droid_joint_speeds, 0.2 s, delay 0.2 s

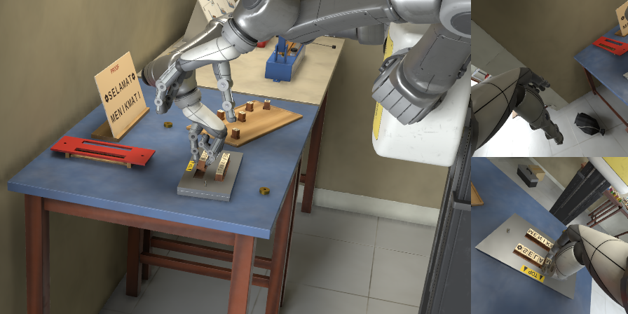R joints 80 29 -88 75 -67 88 55, 522 -18 50, 14 1 -99, -99 -5 -14, 3, tips 16 37 134, 17 64 135, 7 48 67, -11 47 60. L joints 34 134 -27 144 93 -40 54, 446 401 332, 0 0 -100, -100 0 0, 104, tips 9 10 133, 25 -112 135, 6 -113 135, -11 -113 131. Torso joints 683. Base. Camera 152 1683 815, 15 -90 -40, -97 -21 9

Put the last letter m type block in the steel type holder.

[-0.07, -0.11, 0.00, -0.34, 0.20, 0.24, -0.24, 1.00, 0.000, 0.000, 0.000, 0.000, 0.000, 0.000, 0.000, 0.000, 0.000, 0.000, 0.000, 0.000, 0.00, 0.00, 0.00, 0.00, 0.00, 0.00, 0.00, 0.00, 0.000, 0.000, 0.000, 0.000, 0.000, 0.000, 0.000, 0.000, 0.000, 0.000, 0.000, 0.000, 0.000, 0.000, 0.000, 0.00]
